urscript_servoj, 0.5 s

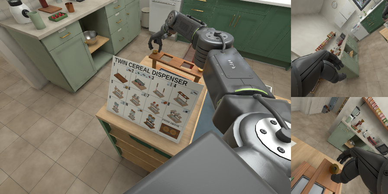R joints 83 44 -90 30 116 -54 -43, 672 -461 197, 0 0 -100, 94 33 0, 40, tips 12 13 105, 20 66 105, 5 66 105, -8 34 56, -18 33 50. L joints 116 73 -94 96 102 -51 -9, 573 330 455, 36 -11 -93, -79 50 -36, 16, tips 13 -25 105, 20 -53 105, 5 -54 106, -8 -34 55, -18 -33 50. Torso joints 854. Base. Head -33 52. Camera 119 -40 637, 52 -33 -79, -54 -84 0
servoj([1.4568, 0.7715, -1.5666, 0.5149, 2.0241, -0.9502, -0.7541]) # right
rq_move(129) # right
set_thumb([0.012, 0.013, 0.105]) # right
set_index([0.020, 0.066, 0.105]) # right
set_middle([0.005, 0.066, 0.105]) # right
set_ring([-0.008, 0.034, 0.056]) # right
set_little([-0.018, 0.033, 0.050]) # right
servoj([2.0178, 1.2777, -1.6334, 1.6826, 1.7866, -0.8955, -0.1529]) # left
rq_move(204) # left
set_thumb([0.013, -0.025, 0.105]) # left
set_index([0.020, -0.053, 0.105]) # left
set_middle([0.005, -0.054, 0.106]) # left
set_ring([-0.008, -0.034, 0.055]) # left
set_little([-0.018, -0.033, 0.050]) # left
set_torso([0.854])
set_base([0.000, 0.000, 0.0000])
set_head([-0.5674, 0.9077])

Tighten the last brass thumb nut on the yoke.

servoj([1.4182, 0.7258, -1.5304, 0.4213, 2.0504, -0.9594, -0.8405]) # right
rq_move(202) # left
set_thumb([0.013, -0.024, 0.105]) # left
set_middle([0.005, -0.053, 0.106]) # left
set_base([0.000, 0.000, -0.0003])
